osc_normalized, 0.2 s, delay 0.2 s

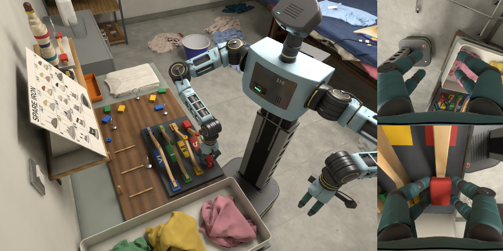R 371 -74 73, 0 1 -100, -96 28 0, 27, tips 18 -21 130, 19 22 130, -19 22 130, -19 -21 130. L 356 380 292, 0 0 -100, 100 0 0, 54, tips 18 35 131, 19 -35 131, -19 -34 131, -19 35 131. Base. Camera 922 362 1091, -46 -48 -75, -74 68 2

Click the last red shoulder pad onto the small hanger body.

[0.006, 0.000, 0.043, 0.000, 0.000, 0.000, 0.50, 0.000, -0.101, 0.031, 0.000, 0.145, 0.050, 0.000, 0.145, 0.050, 0.000, -0.145, 0.050, 0.008, 0.001, -0.003, 0.000, 0.000, 0.000, 0.02, 0.000, 0.000, 0.000, 0.000, 0.000, 0.000, 0.000, 0.000, 0.000, 0.000, 0.000, 0.000, 0.000, 0.000, 0.000]
